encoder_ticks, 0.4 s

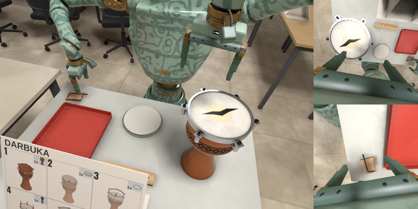R joints -38 76 16 136 86 -90 148, 267 -380 93, 0 0 -100, 98 19 0, 110. L joints 139 34 -108 98 159 -110 89, 460 153 441, 0 -2 -100, -11 -99 2, 110. Torso joints 296. Base. Camera 894 113 732, -68 -13 -72, -24 97 5
1615,2911,2227,3592,3026,1026,3728,110,3628,2435,823,3165,3858,792,3059,110,296,0,0,2048

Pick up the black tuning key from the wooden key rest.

1617,2912,2222,3591,3024,1029,3728,110,3587,2439,856,3191,3815,867,2796,110,297,0,0,2048
